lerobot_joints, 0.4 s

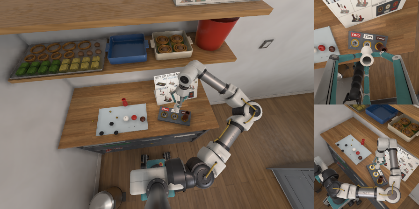R joints 112 53 -88 102 -74 105 1, 461 -206 287, 0 0 -100, -64 -77 0, 32, tips 0 -22 198, 20 12 199, -18 11 199. Torso joints 363. Base. Camera 69 -16 1011, 48 -4 -87, -10 -100 0
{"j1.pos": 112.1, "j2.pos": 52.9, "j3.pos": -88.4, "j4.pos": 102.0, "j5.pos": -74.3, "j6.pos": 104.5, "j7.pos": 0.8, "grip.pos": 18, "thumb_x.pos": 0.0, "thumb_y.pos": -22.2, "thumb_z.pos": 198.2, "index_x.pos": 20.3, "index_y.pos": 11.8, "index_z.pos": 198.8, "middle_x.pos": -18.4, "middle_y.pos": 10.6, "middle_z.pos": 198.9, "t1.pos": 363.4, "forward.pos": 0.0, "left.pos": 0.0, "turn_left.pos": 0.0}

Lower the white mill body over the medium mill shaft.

{"j1.pos": 111.3, "j2.pos": 53.4, "j3.pos": -88.7, "j4.pos": 102.3, "j5.pos": -75.2, "j6.pos": 104.2, "j7.pos": 0.1, "grip.pos": 10, "thumb_x.pos": 0.0, "thumb_y.pos": -7.3, "thumb_z.pos": 193.8, "index_x.pos": 0.1, "index_y.pos": 0.2, "index_z.pos": 191.6, "middle_x.pos": 1.0, "middle_y.pos": -0.7, "middle_z.pos": 191.9, "t1.pos": 363.4, "forward.pos": 0.0, "left.pos": -0.1, "turn_left.pos": 0.0}
